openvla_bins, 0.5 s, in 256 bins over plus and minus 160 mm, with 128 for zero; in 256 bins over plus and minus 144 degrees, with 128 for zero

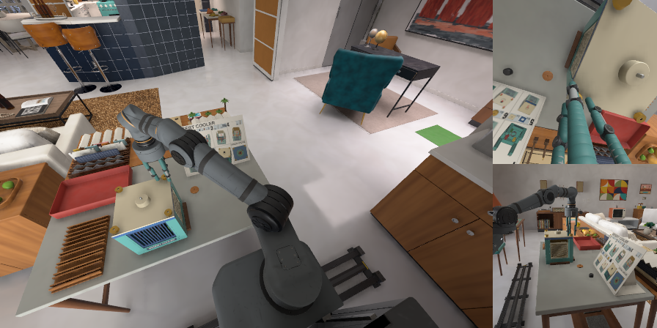R -371 53 803, -1 68 73, -6 73 -68, 46. Base. Camera 875, 0 -67 -74

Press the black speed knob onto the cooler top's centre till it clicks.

145 97 116 128 128 128 104 128 128 128
